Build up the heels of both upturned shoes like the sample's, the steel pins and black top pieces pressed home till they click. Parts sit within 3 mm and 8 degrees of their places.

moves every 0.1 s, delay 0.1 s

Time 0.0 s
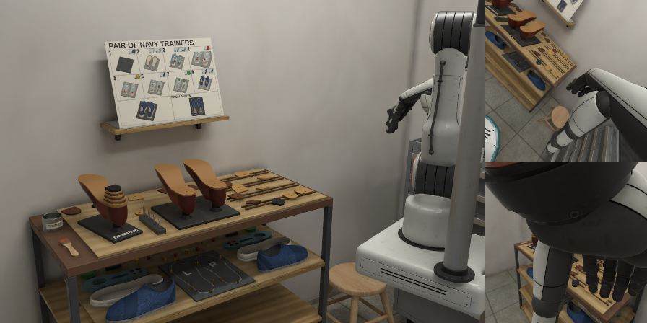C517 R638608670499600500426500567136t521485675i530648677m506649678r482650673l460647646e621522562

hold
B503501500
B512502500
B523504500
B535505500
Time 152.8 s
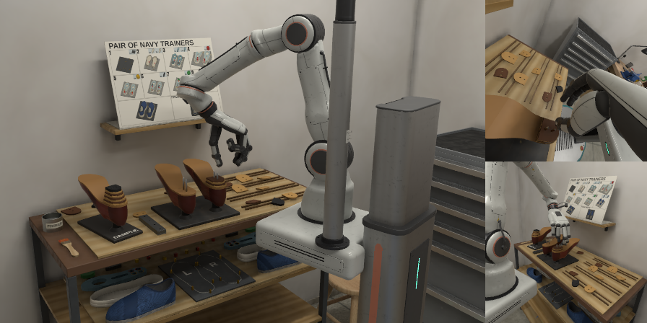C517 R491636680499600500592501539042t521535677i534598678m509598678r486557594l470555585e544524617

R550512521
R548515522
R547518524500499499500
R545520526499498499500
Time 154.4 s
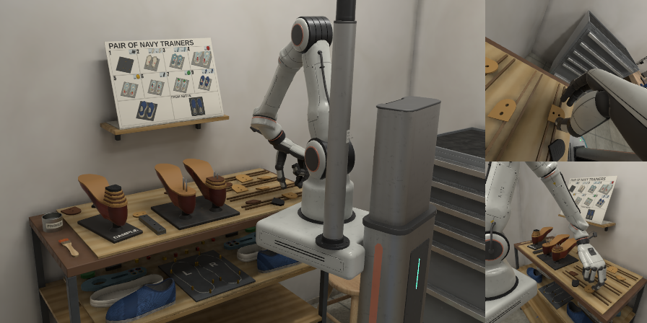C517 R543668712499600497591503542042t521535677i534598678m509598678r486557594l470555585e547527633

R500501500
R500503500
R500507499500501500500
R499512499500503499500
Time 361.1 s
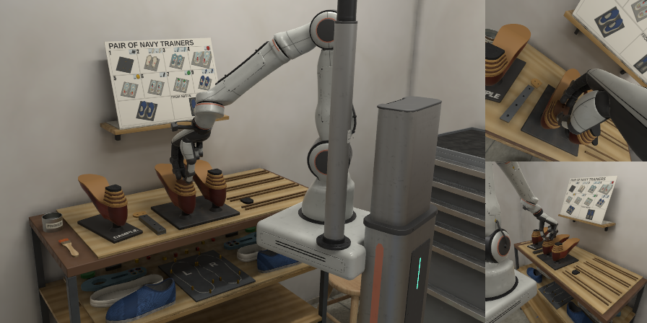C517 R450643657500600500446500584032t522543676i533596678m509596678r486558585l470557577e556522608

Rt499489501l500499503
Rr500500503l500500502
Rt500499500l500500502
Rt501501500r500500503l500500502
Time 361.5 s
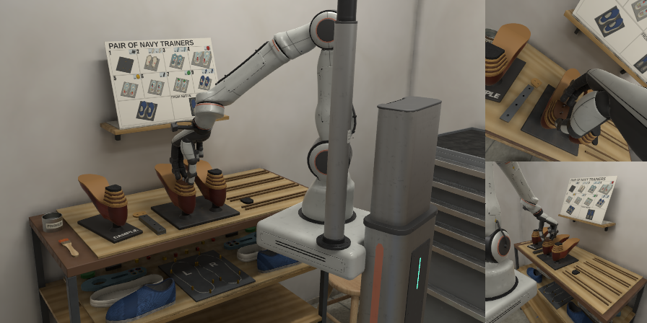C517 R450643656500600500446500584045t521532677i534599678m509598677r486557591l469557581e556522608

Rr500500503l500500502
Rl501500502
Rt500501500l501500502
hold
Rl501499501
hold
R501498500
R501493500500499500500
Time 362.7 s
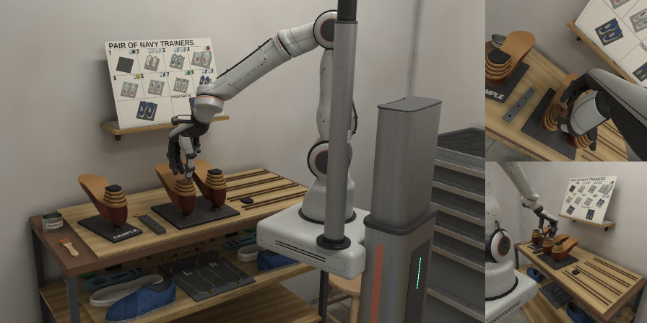C517 R446637655500600500435500576037t522538676i534596677m509597677r486557593l470555584e558522608

R474499496500480500500t500504500i500498500m500497500r500500499l500500499
R476504498500481500500t500507499i500496499m500496499r500501496l500501497
R480505501500483500500t500499500i500500501m500499500r500500501l500500501
R484506502500485501500t500496501i500501501
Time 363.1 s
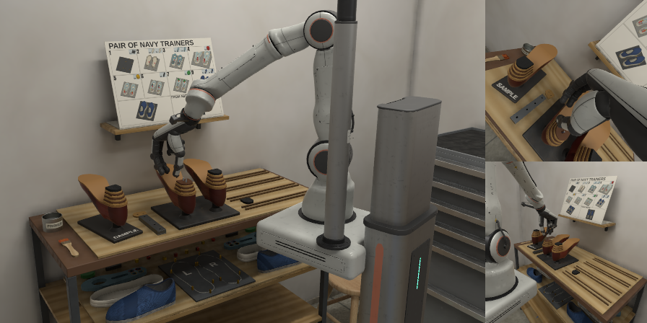C517 R436638654502600501417501555029t522543675i533593677m509593677r486558590l470556582e550522610

R486506503500487501500m500502501l500500502
R488507504499489501500l501500501
R489507503499490501500
R491507504500490501500
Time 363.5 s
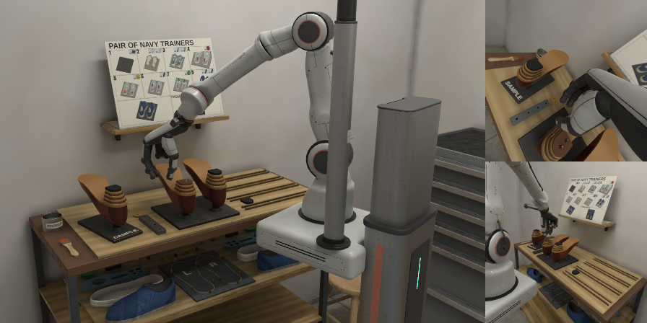C517 R430641655502600501408501539036t521537677i534595678m509595678r486557594l470555585e544524614

R491507503500490501500
R491507504500491501500
R491508504500490501500
R491508504500489500500
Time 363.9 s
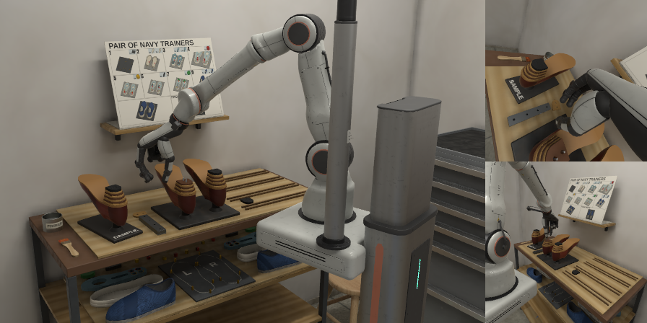C517 R425644657501600502403501524036t521537677i534595678m509595678r486557594l470555585e538525617

R490508504500489500500
R490511505500488500500
R489513506500487501500
R487515507500486501500
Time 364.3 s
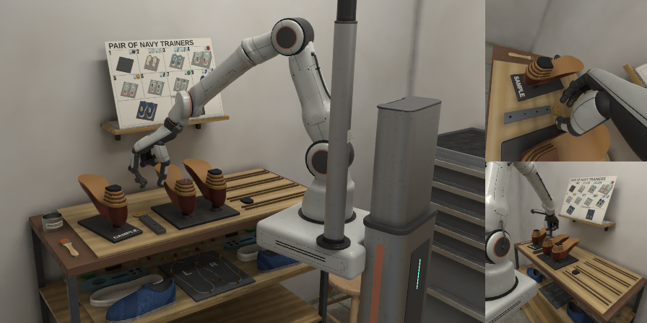C517 R420649659502600502400501506036t521537677i534595678m509595678r486557594l470555585e530528622

R486518509500484501500
R485522510500482500500
R485526510500481500500
R487530509500482501500
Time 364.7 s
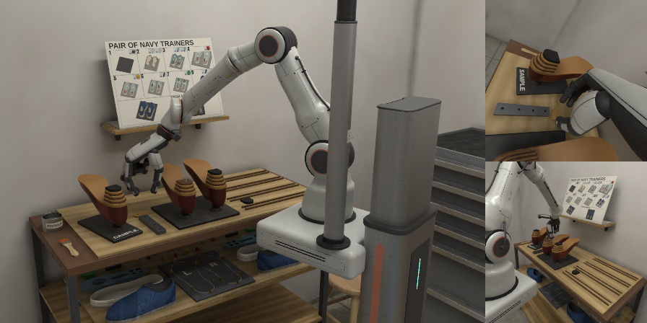C517 R413659663502600503402502479036t521537677i534595678m509595678r486557594l470555585e518536631

R490532508500484501500
R495526505500489501500
R499519502500494501500
R501508501500497501500
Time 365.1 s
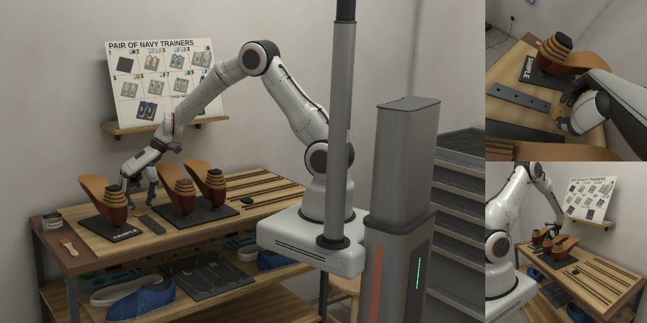C517 R409671666500600504407502462036t521537677i534595678m509595678r486557594l470555585e509545638

R502502500
hold
R501499500500501500500
R501499500
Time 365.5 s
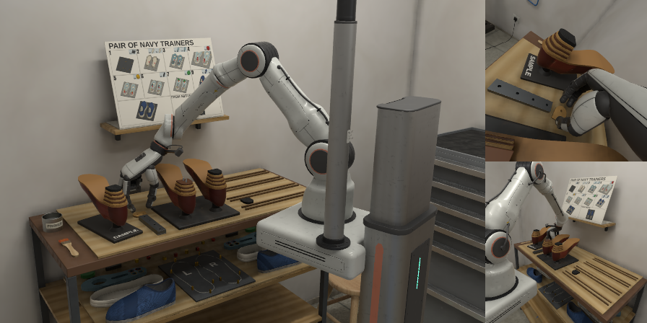C517 R409672666500600504408501461036t521537677i534595678m509595678r486557594l470555585e509545639

hold
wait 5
R501501500
R500504501500499500500
R499508503
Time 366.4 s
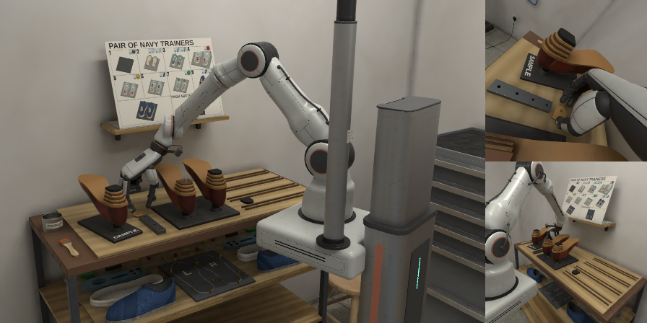C517 R409672666500600504408502462036t521537677i534595678m509595678r486557594l470555585e508546639

R499509504499499500500
R499508503
R500506502t500504500i500496500m500498500
Rt500506500i500494500m500495500
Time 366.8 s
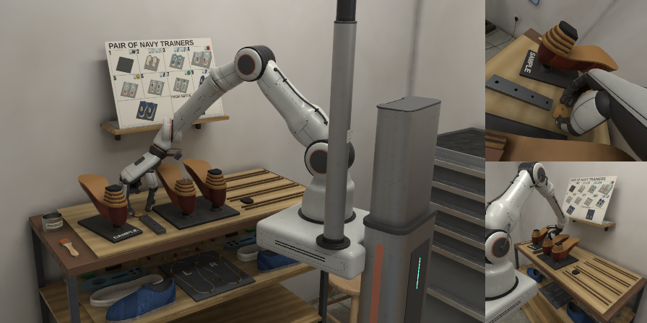C517 R408676667501600503408501460036t521537677i534595678m509595678r486557594l470555585e506549641

R501500500t500506500i500494500
Rt500506499i500499499m500501500
Rt500505500
Rt500505500
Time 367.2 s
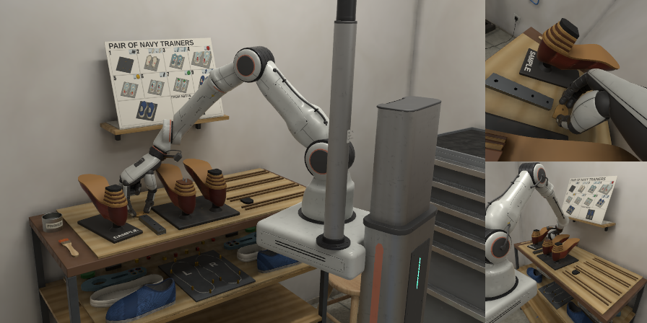C517 R408677667500600503408501460027t522543677i534591678m509593678r486557594l470555585e506549641

Ri500501500
Rt500506499
Ri500499500m500498499r500500499l500500499
Rt500510497i499497499m500496498r500500496l500500497
R501500499t501514496i499495499m500494498l501500496
R501499499r500500496l501501496
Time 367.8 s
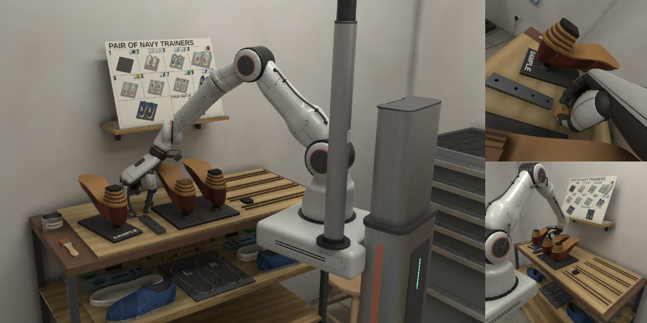C517 R409677667501600503408502460025t522546677i533590677m509594677r486557591l470555583e506549641

R501498499t501513496r500500496l501501496
R501498500r500500496l501501496
R501497500r500501496
R501496500r499501496l500501497
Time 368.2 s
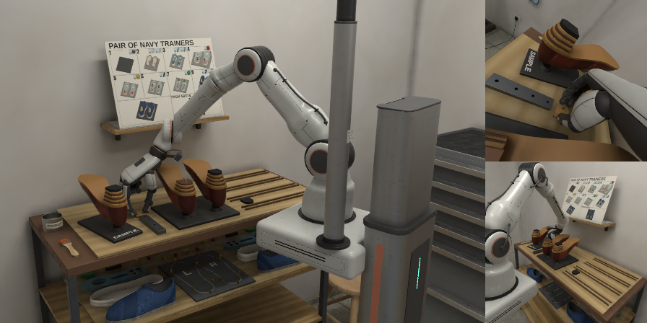C517 R408676667500600503408501460024t521547676i533590678m509596678r486557586l471557578e507548641

R501495500
R501495500r499501496l500501497
R501495500
R501496500r500501497l500501497
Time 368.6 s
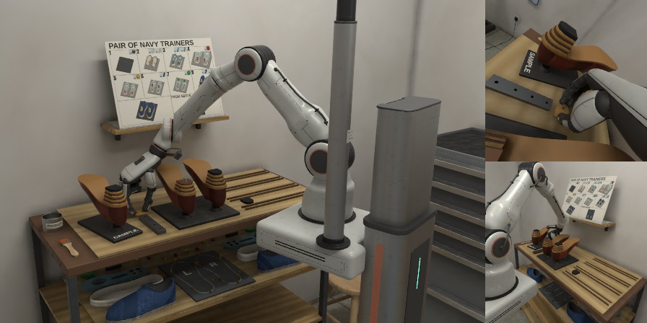C517 R408675667500600503408501460024t521547676i533590678m509596678r486558582l470558575e507548640

hold
Rr500502498l500501498
hold
R502498500
R502492500500503500500r499502500
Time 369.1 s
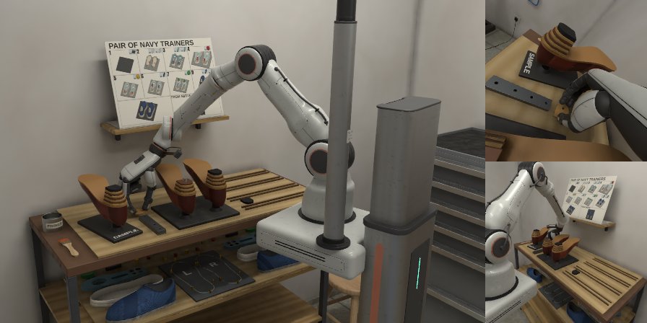C517 R408674667500600503408501460024t521547676i533590678m509596678r486560579l469559572e507548640

R501485500500507500500
R501479500500512500500
R502478500500516500500
R502479499501518500500
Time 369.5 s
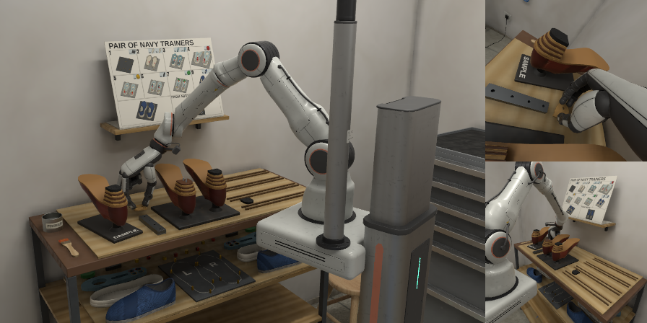C517 R409668667501600502404501474024t521547676i533590678m509596678r485561580l469559572e512542636

R502480499501518500500
R503482499500518500500
R503484500500517500500
R502487500501514500500
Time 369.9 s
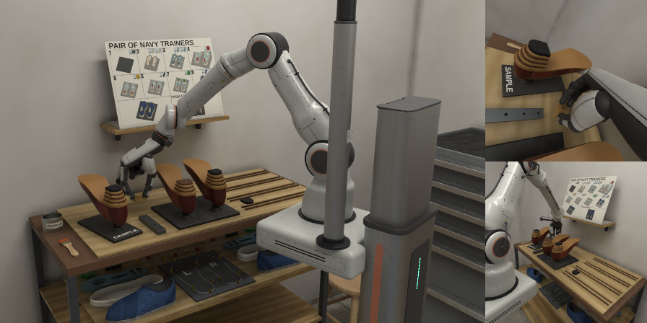C517 R409660667501600502400501501024t521547676i533590678m509596678r485561580l469559572e518536630

R502489500501512500500
R503491499500512500500
R502491499500511500500
R502492500501510500500
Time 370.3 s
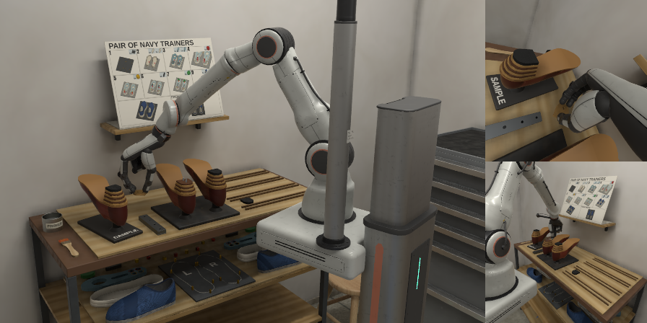C517 R410656667501600502402501519024t521547676i533590678m509596678r485561580l469559572e520534627

R502492500501510500500
R503492499500510500500
R503492500500509500500
R503493500500510499500
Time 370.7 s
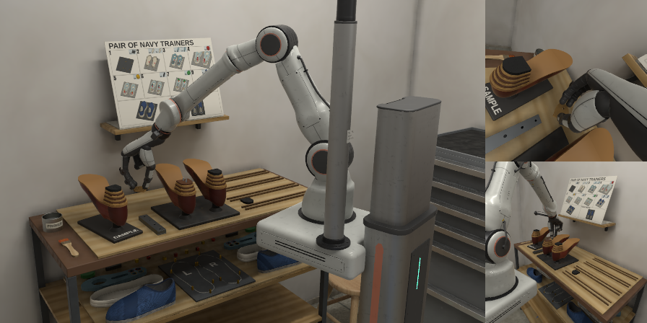C517 R410653667502600501406501535024t521547676i533590678m509596678r485561580l469559572e522532624

R503492499500511499500
R503492499500511500500
R504492500500511500500
R504491499501513500500
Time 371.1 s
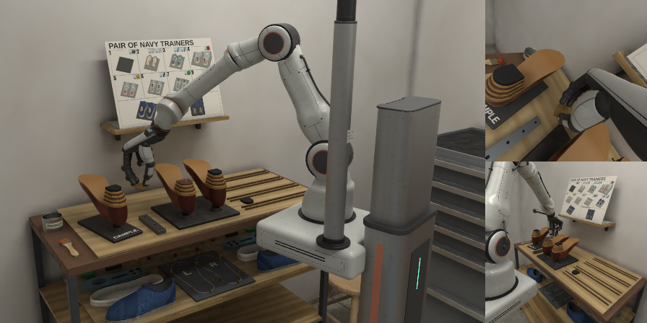C517 R411650667502600501413502550024t521547676i533590678m509596678r485561580l469559572e524531622

R504490499501515500500
R504488499500517500500
R504487499500520500500
R506486499501525500500
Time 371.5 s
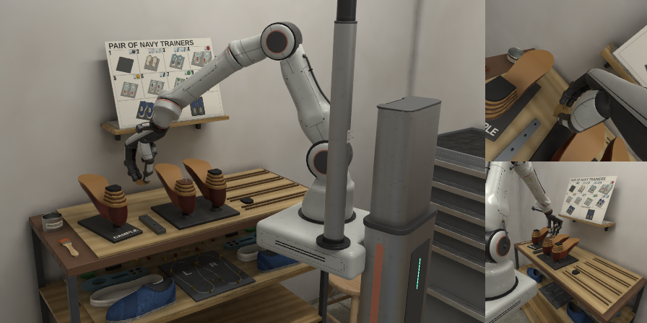C517 R412645666502600500428501569024t521547676i533590678m509596678r485561580l469559572e525530619

R507485498501528500500
R508485497500529500500
R508486497500529499500
R508487497500528499500
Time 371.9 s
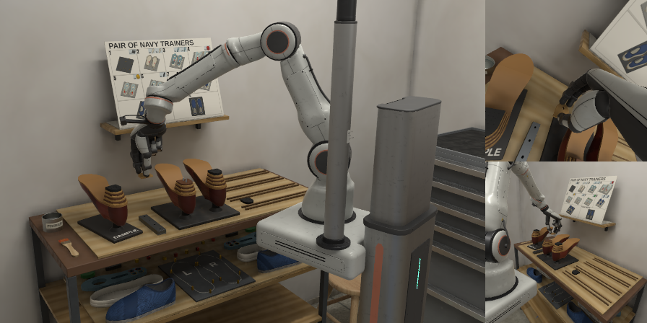C517 R415640666501600500458500591024t521547676i533590678m509596678r485561580l469559572e523530616

R509488496500528499500
R510489497500529499500
R511490496499529499500
R511491496499529499500
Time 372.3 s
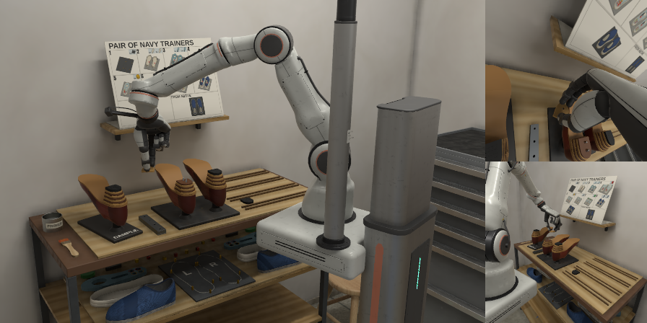C517 R418634665500600500506500600024t521547676i533590678m509596678r485561580l469559572e516534615

R511491496499529499500
R512492495499529499500
R513493495499529499500
R513495495499528499500
